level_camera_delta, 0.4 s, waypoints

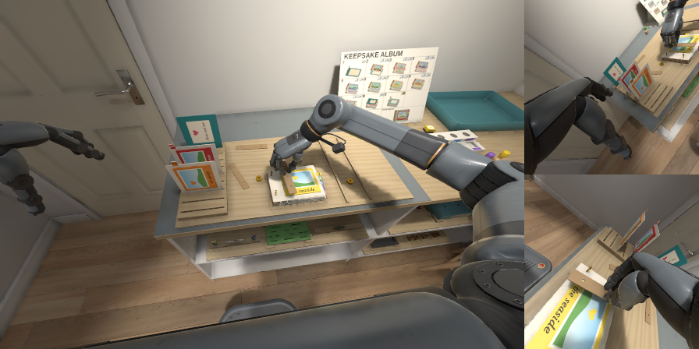R 75 480 395, 0 100 0, -99 0 -13, 6, tips 16 35 124, 24 54 125, 6 60 125, -13 42 56. L -336 266 203, -1 100 0, -21 0 -98, 96, tips 17 13 122, 29 -106 123, 6 -107 125, -18 -107 121. Base. Head -8 52. Camera 574, 0 79 62, 100 0 0

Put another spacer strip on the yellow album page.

R492501499499502500494t503512497i500494498m500496498r500500500 L500500500t500500500i500500500m500500500r500500500 B500500500
